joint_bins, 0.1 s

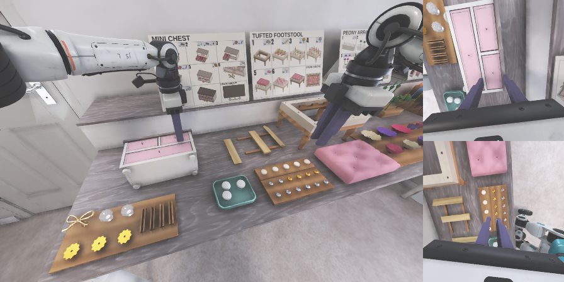R joints 103 56 -83 93 -82 107 -50, 471 -320 213, 1 0 -100, -100 0 -1, 17. L joints 112 14 -120 61 -59 82 146, 577 126 150, -1 0 -100, 96 30 -1, 58. Torso joints 293. Base. Head 0 42. Camera 154 0 488, 74 0 -67, 0 -100 0

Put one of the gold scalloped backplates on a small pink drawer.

128 128 128 128 128 128 128 35 131 127 130 126 129 133 127 116 128 128 128 128 128 128
